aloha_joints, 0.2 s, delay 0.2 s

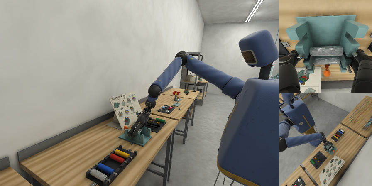R joints 118 8 -125 113 -52 -6 97, 732 78 918, 34 6 -94, -6 100 4, 135, tips 0 -76 178, 15 80 177, -15 83 177. Torso joints 656. Base. Camera 124 909 1455, 58 -79 -21, -80 -60 5
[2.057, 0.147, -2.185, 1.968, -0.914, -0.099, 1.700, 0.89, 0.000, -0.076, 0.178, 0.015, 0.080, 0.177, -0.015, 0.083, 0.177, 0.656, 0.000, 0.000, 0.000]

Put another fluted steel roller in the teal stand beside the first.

[2.051, 0.148, -2.186, 1.966, -0.913, -0.102, 1.693, 0.80, 0.000, -0.077, 0.178, 0.015, 0.081, 0.177, -0.015, 0.084, 0.177, 0.656, 0.000, 0.000, 0.000]
